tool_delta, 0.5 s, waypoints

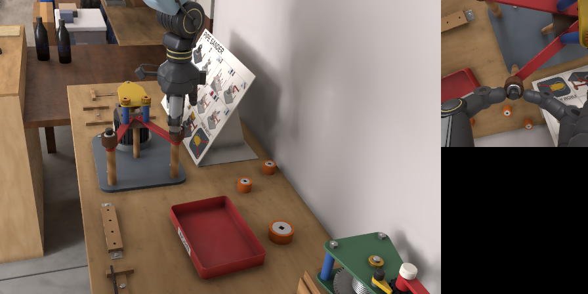R -67 569 1055, 0 100 0, 3 0 100, 27, tips 0 -26 158, 30 125 157, 0 24 161, -30 125 157. Camera 1572, 4 51 86, 100 -7 0

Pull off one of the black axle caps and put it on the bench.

R499499499500500500491t500504499i500501500m500495499r500500500
